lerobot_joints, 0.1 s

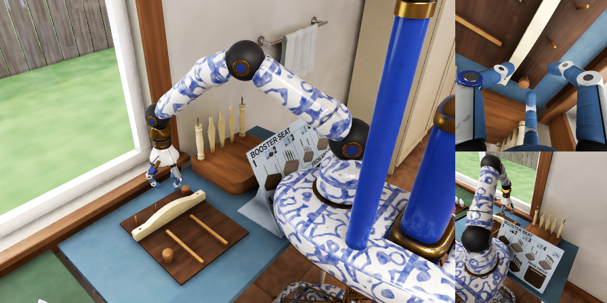R joints -31 49 -5 83 4 49 25, 541 247 133, 0 -2 -100, 100 0 0, 55, tips 0 -36 147, 30 18 146, -31 17 147. Torso joints 576. Base. Camera -248 779 867, 58 -60 -55, -73 -68 -3
{"j1.pos": -30.8, "j2.pos": 48.5, "j3.pos": -4.9, "j4.pos": 83.3, "j5.pos": 3.8, "j6.pos": 48.6, "j7.pos": 25.0, "grip.pos": 39, "thumb_x.pos": 0.0, "thumb_y.pos": -35.6, "thumb_z.pos": 146.6, "index_x.pos": 30.4, "index_y.pos": 17.8, "index_z.pos": 146.5, "middle_x.pos": -30.8, "middle_y.pos": 17.3, "middle_z.pos": 146.8, "t1.pos": 575.7, "forward.pos": 0.0, "left.pos": 0.0, "turn_left.pos": 0.0}

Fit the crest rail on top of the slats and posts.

{"j1.pos": -33.3, "j2.pos": 50.6, "j3.pos": -4.9, "j4.pos": 83.1, "j5.pos": 5.0, "j6.pos": 46.7, "j7.pos": 29.2, "grip.pos": 39, "thumb_x.pos": 0.0, "thumb_y.pos": -35.1, "thumb_z.pos": 146.1, "index_x.pos": 30.5, "index_y.pos": 17.8, "index_z.pos": 146.4, "middle_x.pos": -31.2, "middle_y.pos": 17.4, "middle_z.pos": 146.9, "t1.pos": 575.7, "forward.pos": -0.1, "left.pos": 0.1, "turn_left.pos": 0.0}
